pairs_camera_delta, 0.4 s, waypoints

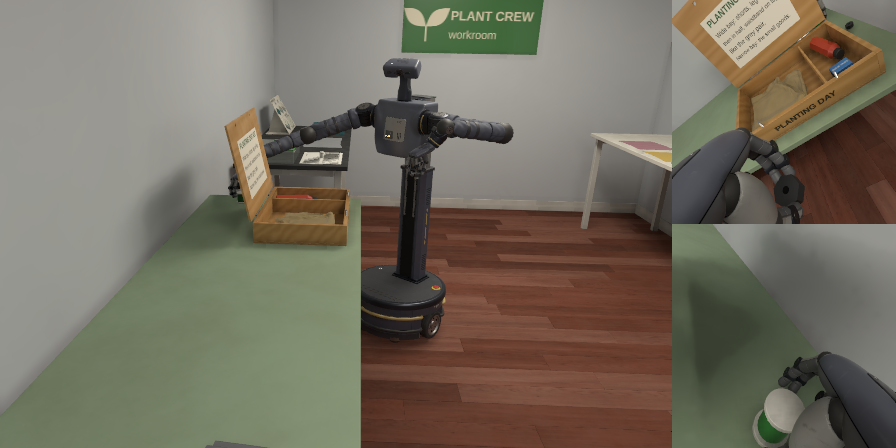R -467 -144 2646, 4 100 3, -71 6 -71, 67, tips 15 5 125, 24 88 125, 6 87 125, -10 40 66, -22 39 59. L 342 -217 2276, -2 94 33, 100 -1 7, 26, tips 15 -26 124, 23 -66 125, 6 -67 125, -10 -43 56, -22 -42 51. Base. Camera 1588, 2 -94 -33

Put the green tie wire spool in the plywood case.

R: position x=+0 y=+0 z=+0 grip=-16 thumb thumb_x=+0 thumb_y=+5 thumb_z=+0 index index_x=+0 index_y=-7 index_z=+0 middle middle_x=+0 middle_y=-7 middle_z=+0 ring ring_x=+0 ring_y=+0 ring_z=+1 little little_x=+1 little_y=+0 little_z=+0 | L: position x=+0 y=+0 z=+0 grip=-15 thumb thumb_x=+0 thumb_y=-21 thumb_z=-6 index index_x=+0 index_y=+8 index_z=-2 middle middle_x=+0 middle_y=+12 middle_z=-5 ring ring_x=+0 ring_y=+0 ring_z=+0 little little_x=+1 little_y=+1 little_z=+1 | base forward=+0 left=+0 turn_left=+0.0
